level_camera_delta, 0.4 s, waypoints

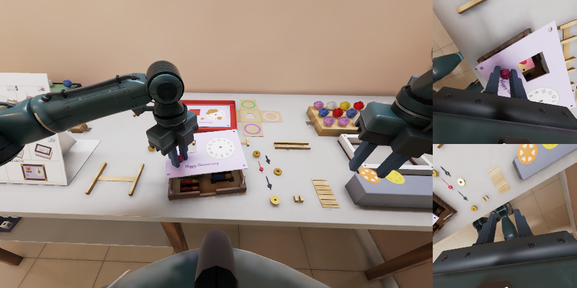R 291 277 223, 0 100 1, 94 0 -34, 36. L -95 361 319, -1 100 0, 59 0 81, 20. Base. Head 0 44. Camera 457, 0 69 72, 100 0 0

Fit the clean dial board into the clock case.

R500500500500500500500 L501506484496500502494 B500500500
